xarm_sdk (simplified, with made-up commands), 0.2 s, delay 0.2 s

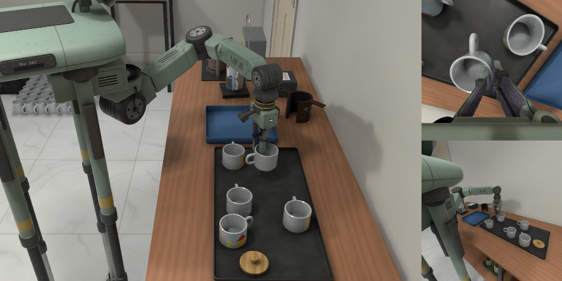R 597 -242 909, 0 0 -100, 5 100 0, 4. Base. Camera -27 -1161 1674, 36 74 -56, 90 -43 1
arm.set_servo_cartesian([596.6, -242.5, 909.5, 179.8, 0.2, 177.2])
arm.set_gripper_position(27)
base.move(0.0, 0.0, 0.0)

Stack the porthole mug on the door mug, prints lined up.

arm.set_servo_cartesian([605.2, -177.1, 975.3, 179.8, 0.4, 186.4])
arm.set_gripper_position(0)
